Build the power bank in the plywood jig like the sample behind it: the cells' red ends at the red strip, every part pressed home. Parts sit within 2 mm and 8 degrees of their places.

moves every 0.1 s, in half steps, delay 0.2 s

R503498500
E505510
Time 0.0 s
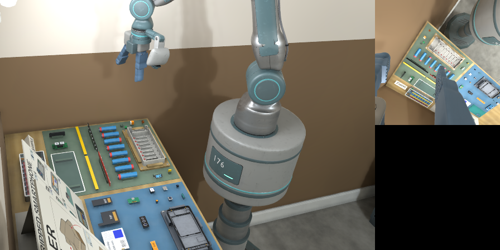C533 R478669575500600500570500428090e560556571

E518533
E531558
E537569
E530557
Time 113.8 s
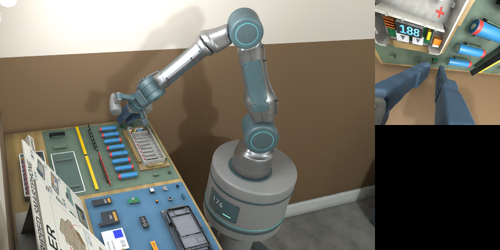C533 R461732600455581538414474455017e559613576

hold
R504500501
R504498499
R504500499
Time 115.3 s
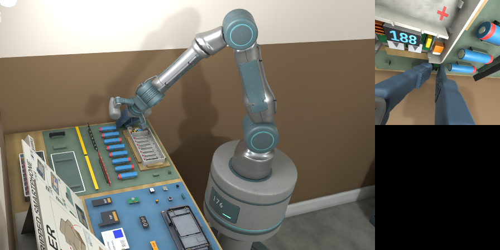C533 R461735600455581538414474455014e557614576

R504458499
R504450501
R505452497
R518468483
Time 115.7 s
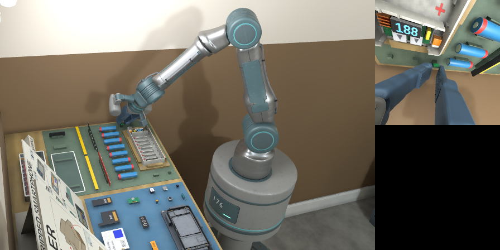C533 R462728600455581538415474455013e562612576

R533484462
R549490444500498500500
R559490433
R564490426
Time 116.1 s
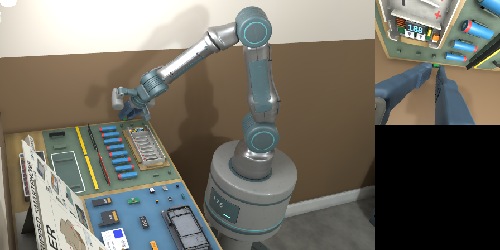C533 R466723595455581538415474455013e570610574

R564492426
R565496429498498499500
R566496427
R564498427
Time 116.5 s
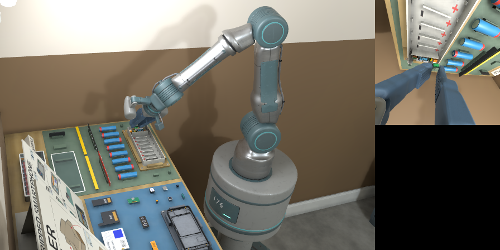C533 R479721579454581538415474454013e581608572

R565500427
R565500427
R565502427498498499500
R563504426
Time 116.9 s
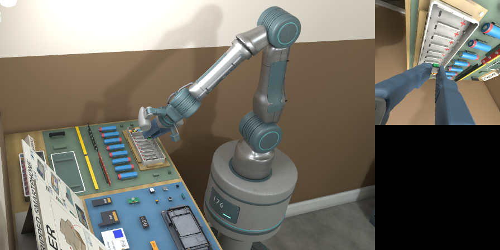C533 R491721565454581537415473454013e587607572

R563506426
R563506426499498497500
R563508428
R553506440
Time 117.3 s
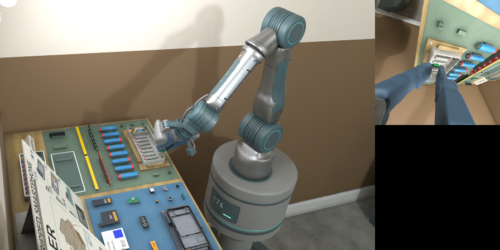C533 R505722550453580537416473453013e590607572

R539506455
R528504470
R520504480
R510518489
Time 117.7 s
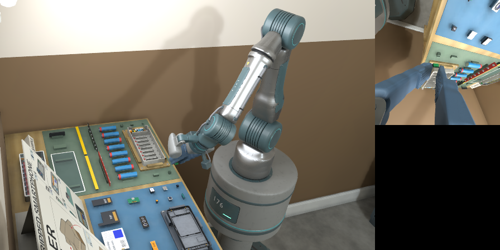C533 R516723537453581536416473452013e589607569

R503530497
R501522503
R501506503
hold
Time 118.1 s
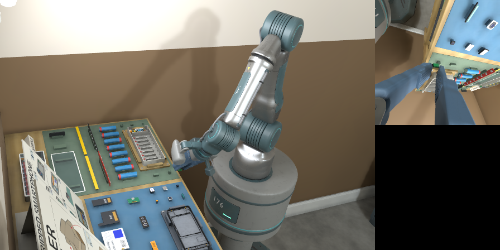C533 R519727534454581536416474453013e587608565

hold
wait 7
R499498502
hold
hold
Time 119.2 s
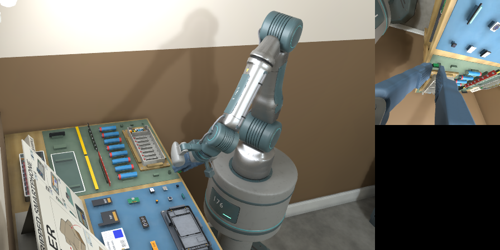C533 R519728534454581536416474453013e586608565

hold
R478510509497498503500
R459520515494498506500
R464526511
R483524505497500503500
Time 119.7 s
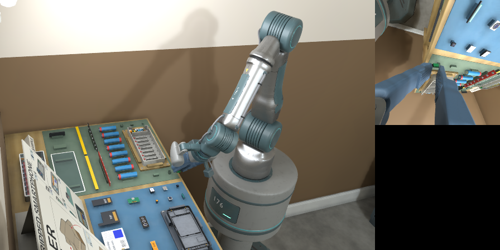C533 R517729534453581535417472452013e586608564

R495518502
R501508503
hold
hold
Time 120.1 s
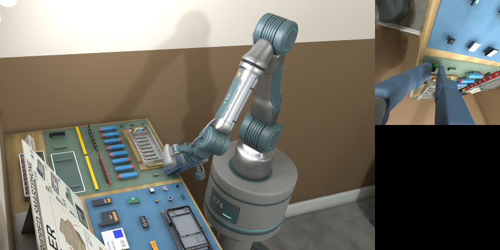C533 R511734536451581533417469453013e582609561

hold
R501500503500500500503
hold
hold
hold
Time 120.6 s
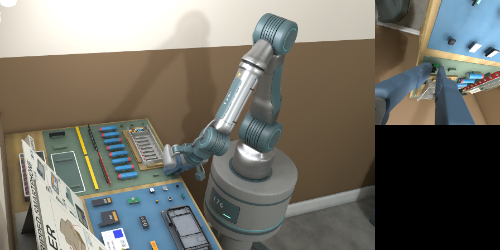C533 R511735536451581533417469453013e582609561

R503496503
R503486503
R503476503
R502472501
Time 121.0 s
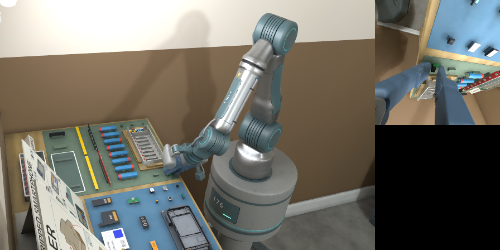C533 R511734536451581533417469453016e582609561

R500472500
R499472502
R501472503
R502472501
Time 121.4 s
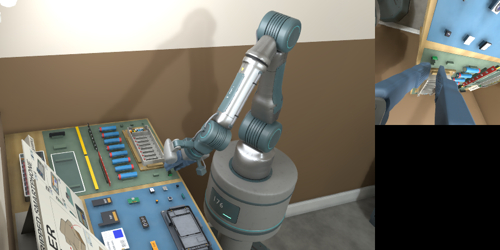C533 R511729536451581533417469453016e585608565

R500478500499490497490
R499488502494472492500
R501496503490460488500
R501498503490458489500
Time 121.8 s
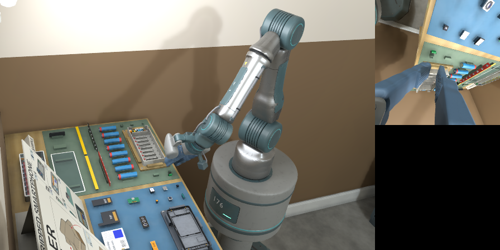C533 R511724536451582529420470448016e588607569

R500498500491460488500
R500498500493462485500
R503498503496462486500
R503498503497462486500
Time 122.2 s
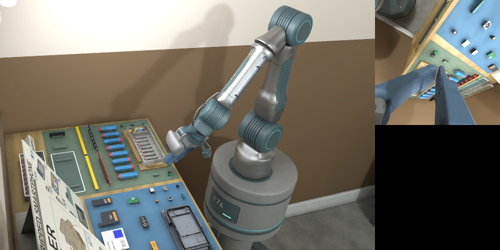C533 R511724536453588509436473428003e596607578

R503498503498462486500
R501498502497460487500
R504500502500460486500
R504500503501460486500
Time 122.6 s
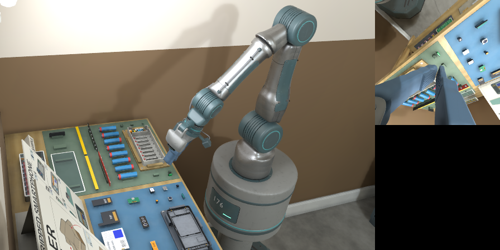C533 R511724536462592495455477414003e600607580

R504500503501460484500
R504500505503460486500
R506502505506452484500
R506504509510438480500
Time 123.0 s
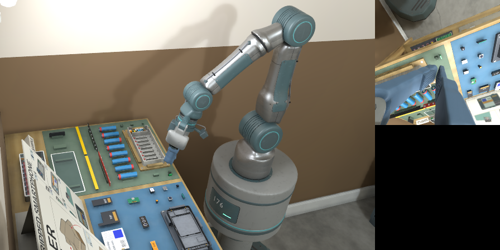C533 R511724537476596486480481404003e598607578

R505504510514434478500
R504504508512444482500
R505504507510458487500
R504502507508472492500
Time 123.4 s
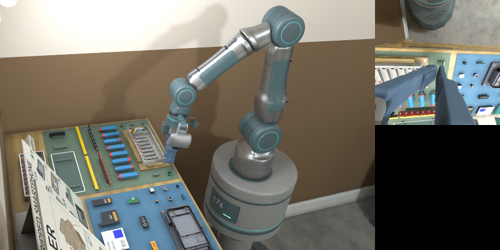C533 R512725538496599487521488403003e589607574

R503504505506484496500
R502510501
R502510501500498500500
R502504501
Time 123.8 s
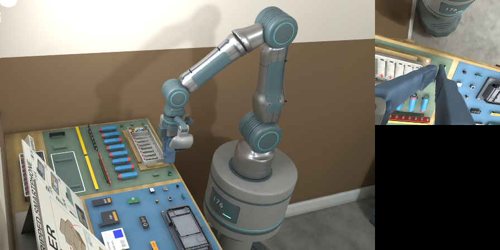C533 R512727539503600492538491408003e583608572

hold
hold
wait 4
R489514485504500502500
R478530469506500502500
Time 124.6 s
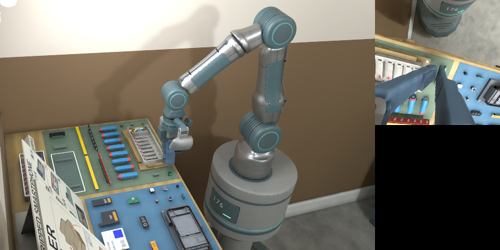C533 R512728539503600492538491408003e582608571

R481534473
R494526489501500503500
R500518500
R502510501
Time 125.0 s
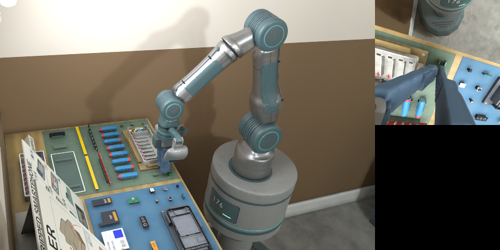C533 R509735534502600495538494408003e574609567

hold
hold
R503498499
R503498497
R504498495
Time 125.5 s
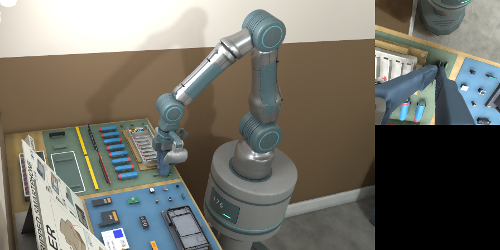C533 R509736534502600495538495408003e574609567

R504498495
R504498495
hold
R505498498
